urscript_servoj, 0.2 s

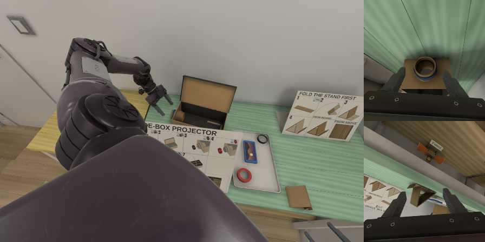R joints 14 50 -40 74 -35 22 -5, 510 -232 795, 44 71 -54, -88 24 -40, 76. L joints 43 82 -86 58 -40 54 11, 359 566 842, 28 -55 -79, 91 42 3, 78. Torso joints 798. Base. Head 54 54. Camera 98 62 1499, 34 47 -81, 81 -59 0
servoj([0.2519, 0.8783, -0.6945, 1.2852, -0.6192, 0.3838, -0.0860]) # right
rq_move(78) # right
servoj([0.7434, 1.4316, -1.5009, 1.0057, -0.7028, 0.9353, 0.1881]) # left
rq_move(74) # left
set_torso([0.798])
set_base([0.000, 0.000, 0.0000])
set_head([0.9435, 0.9420])

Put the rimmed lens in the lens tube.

servoj([0.2536, 0.8776, -0.6953, 1.2826, -0.6204, 0.3844, -0.0864]) # right
servoj([0.9113, 1.5451, -1.4894, 1.2396, -0.8647, 0.7512, -0.0826]) # left
rq_move(81) # left
set_base([0.000, 0.000, -0.0001])
set_head([0.9418, 0.9413])
